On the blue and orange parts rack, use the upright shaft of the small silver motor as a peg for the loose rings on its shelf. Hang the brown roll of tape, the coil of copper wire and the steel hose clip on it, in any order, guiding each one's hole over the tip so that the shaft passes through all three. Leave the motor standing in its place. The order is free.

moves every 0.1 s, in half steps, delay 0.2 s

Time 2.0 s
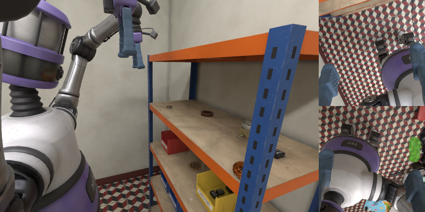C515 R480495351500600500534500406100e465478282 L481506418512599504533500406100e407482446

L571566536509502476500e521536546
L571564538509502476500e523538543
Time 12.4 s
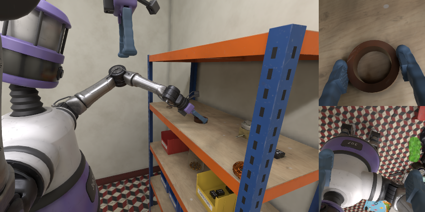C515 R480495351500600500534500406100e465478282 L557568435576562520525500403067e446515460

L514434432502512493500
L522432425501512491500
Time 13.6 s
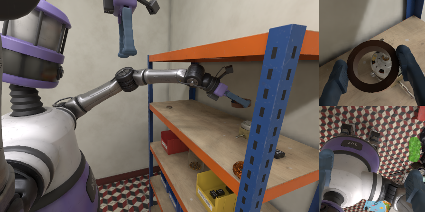C515 R480495351500600500534500406100e465478282 L587534395589545498497500400067e463517432

L537498486500504494500
L519500494
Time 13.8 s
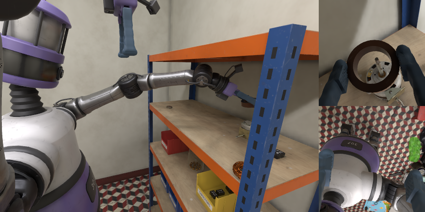C515 R480495351500600500534500406100e465478282 L594533392590543494494500400067e468523423

hold
hold
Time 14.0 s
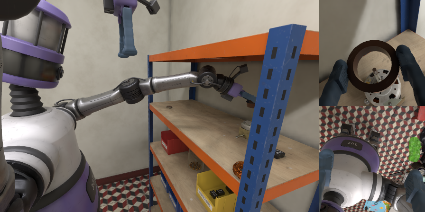C515 R480495351500600500534500406100e465478282 L597533391591541493492500400067e471528415

hold
L500518500
L501536502501500502500
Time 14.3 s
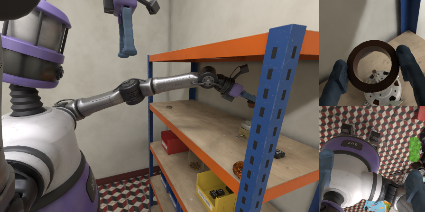C515 R480495351500600500534500406100e465478282 L597533391591541493492500400067e471529414

L501548502500500506500
L501550502501500510500
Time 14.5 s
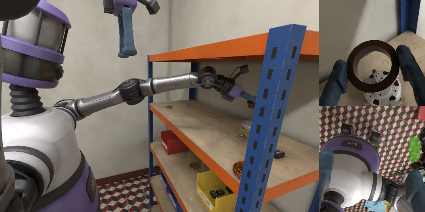C515 R480495351500600500534500406100e465478282 L597535391591541493492500400067e471529415

L500548500502500512500
L500542500499500511500
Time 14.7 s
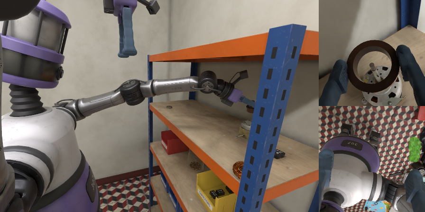C515 R480495351500600500534500406100e465478282 L597540391590543493492500400067e472530416

L500532500501500508500
L500522500
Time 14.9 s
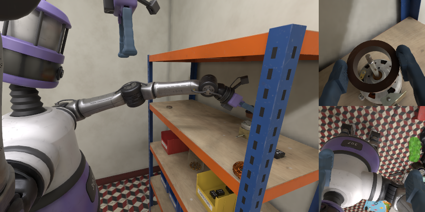C515 R480495351500600500534500406100e465478282 L598545391588547493492500400067e472532415

L499512498501500502500
L500504500
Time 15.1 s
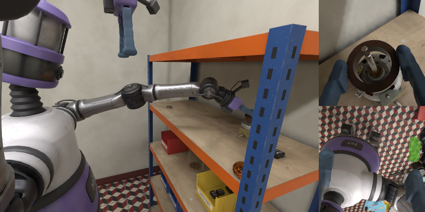C515 R480495351500600500534500406100e465478282 L598549391587549493492500400067e473534415

hold
hold
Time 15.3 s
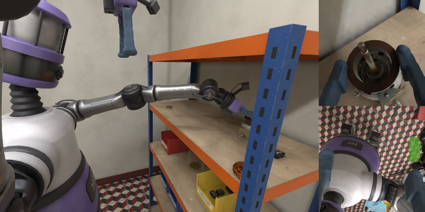C515 R480495351500600500534500406100e465478282 L598550391586550494492500400067e473535415

L500500500500500500529
hold
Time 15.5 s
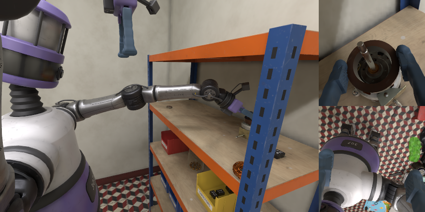C515 R480495351500600500534500406100e465478282 L598551391586550493492500400067e473535414

hold
hold
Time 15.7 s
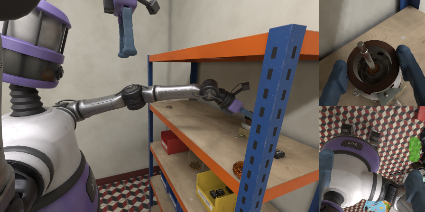C515 R480495351500600500534500406100e465478282 L598551391586550493492500400073e473535414

hold
hold
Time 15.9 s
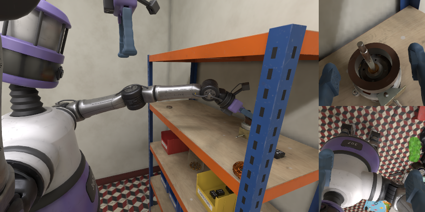C515 R480495351500600500534500406100e465478282 L598551391586550493492500400096e473535414

hold
hold
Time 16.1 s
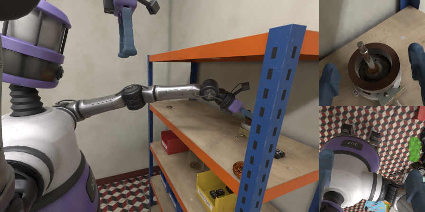C515 R480495351500600500534500406100e465478282 L598551391586550493492500400096e473535414

L484484501499500496500
L463472497499500492500
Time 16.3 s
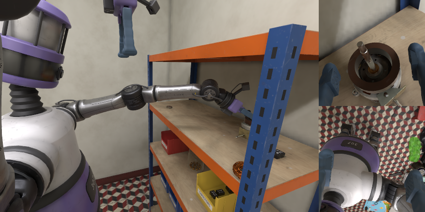C515 R480495351500600500534500406100e465478282 L598551391586550493492500400096e473535414

L437468489499504490500e459422581
L417474472498508494500e452420571
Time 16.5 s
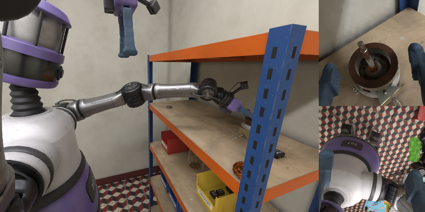C515 R481495351500600500534500406100e465478282 L595548391587548494493500400096e472533418

L413492453500510506500e460440545
L422510435503514516500e476464516
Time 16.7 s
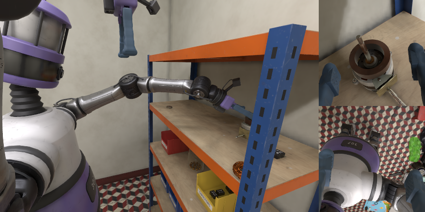C515 R480495351500600500534500406100e465478282 L588545389589545492491500400096e468524427

L433524425504516524500
L438534421505516528500
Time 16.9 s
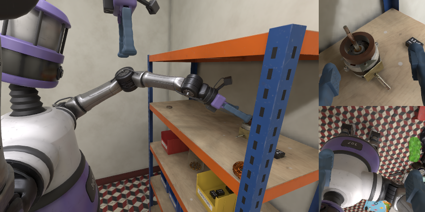C515 R480495351500600500534500406100e465478282 L578545383587548488487500401096e463517432

L442540418506518530500
L446542419507518529500
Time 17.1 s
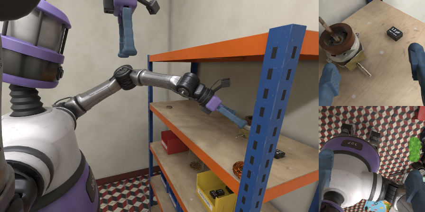C515 R480495351500600500534500406100e465478282 L571548375582556484481500402096e462515432

L453540427507514527500
L461534437506512525500
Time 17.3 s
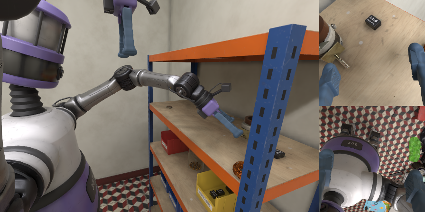C515 R480495351500600500534500406100e465478282 L566551368576562481476500403096e463515430

L472526452506510519500
L481518468504508513500
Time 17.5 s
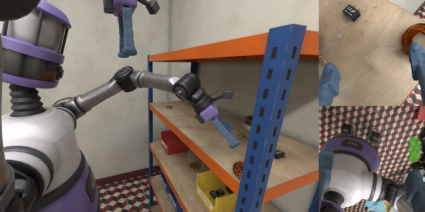C515 R480495351500600500534500406100e465478282 L560556359566572479470500405096e464516426

L489508485
hold
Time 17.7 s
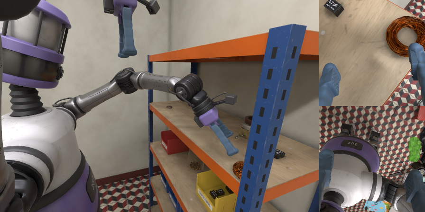C515 R480495351500600500534500406100e465478282 L557559354561577478466500406096e466518422

L500500500
hold
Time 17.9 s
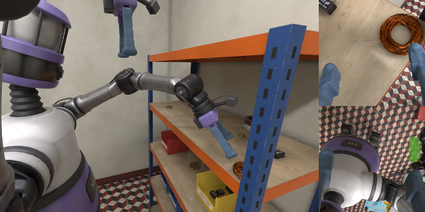C515 R480495351500600500534500406100e465478282 L556560353559578478465500406096e466518421

L504500499
L511500496499500496500
L520500491497500490500
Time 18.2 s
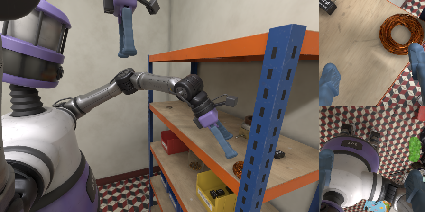C515 R480495351500600500534500406100e465478282 L556560353559578478465500406096e466518421

L533500485495500485500
L542500482494500481500
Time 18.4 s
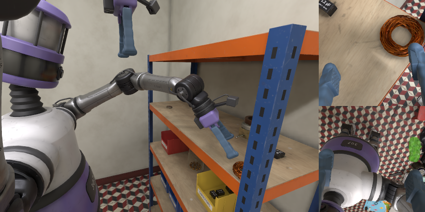C515 R480495351500600500534500406100e465478282 L557560352560577478465500406096e467519420

L539502483493500484500
L528500489494500487500
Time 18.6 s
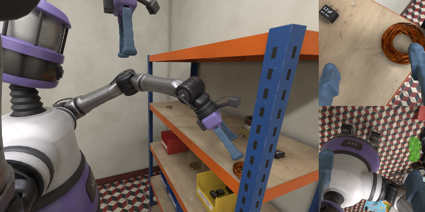C515 R480495351500600500534500406100e465478282 L561559351564573476465500406096e467520419

L519498494497500490500
L513502494498500494500
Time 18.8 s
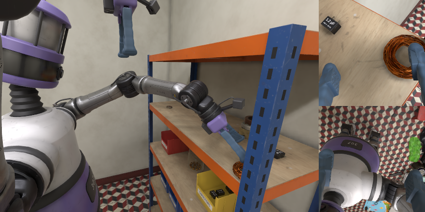C515 R480495351500600500534500406100e465478282 L565560349568568474465500406096e468522417

L507520496499500496500
L503536497
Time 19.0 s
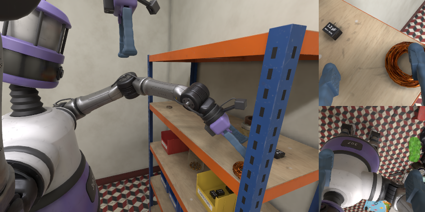C515 R480495351500600500534500406100e465478282 L567560348571566474465500406096e469522416

L500534500
L501524502
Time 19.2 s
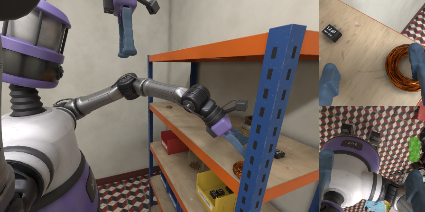C515 R480495351500600500534500406100e465478282 L568561347572564473465500406096e469523416

L503512510
L507504516
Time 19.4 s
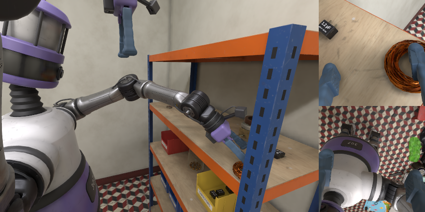C515 R480495351500600500534500406100e465478282 L568565347572564473465500406096e470525416

L513500527
L516500535
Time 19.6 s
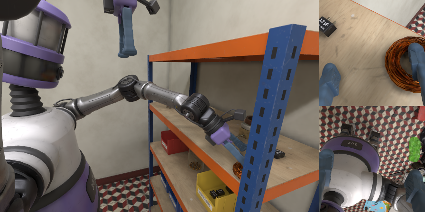C515 R480495351500600500534500406100e465478282 L569567348572564473465500406096e470525417

L517500539
L518500536
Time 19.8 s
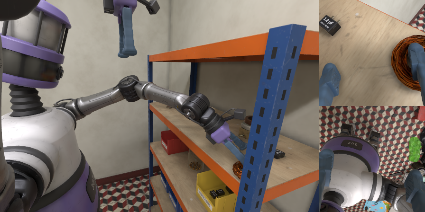C515 R480495351500600500534500406100e465478282 L570567351572564473465500406096e470526418

L516500529
L511498520
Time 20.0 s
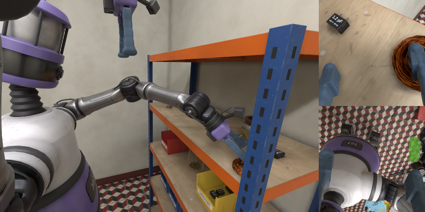C515 R480495351500600500534500406100e465478282 L572567355572564473465500406096e470527421

L502494508
L497486497
